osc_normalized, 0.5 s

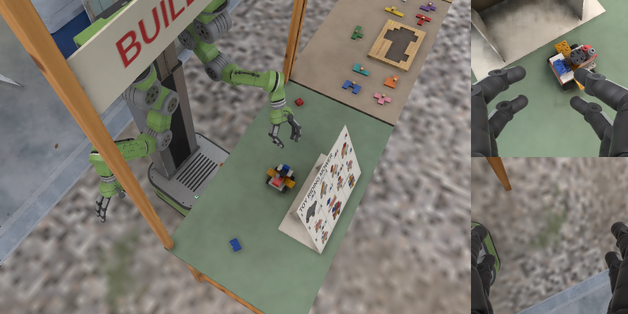R 158 -502 144, 20 -29 -94, -20 -95 24, 126, tips 18 -74 147, 18 74 147, -18 74 147, -18 -74 147. L 520 107 180, 55 -29 -79, -46 -89 0, 50, tips 18 33 146, 18 -33 147, -18 -33 147, -18 33 147. Base. Camera 801 -612 1387, -29 39 -87, 80 60 0

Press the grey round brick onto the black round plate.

done
